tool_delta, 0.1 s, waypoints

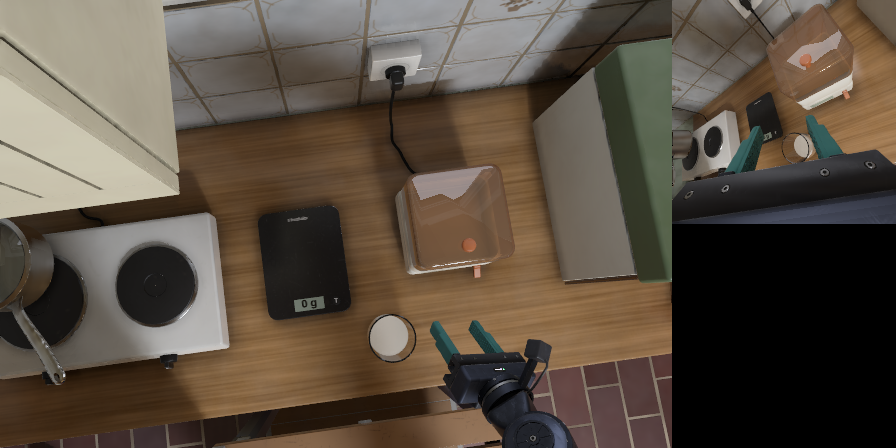R 180 867 -45, -29 73 62, 93 37 0, 60. Camera 1156, -1 99 14, 100 1 0

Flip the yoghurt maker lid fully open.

R499543517499508475500
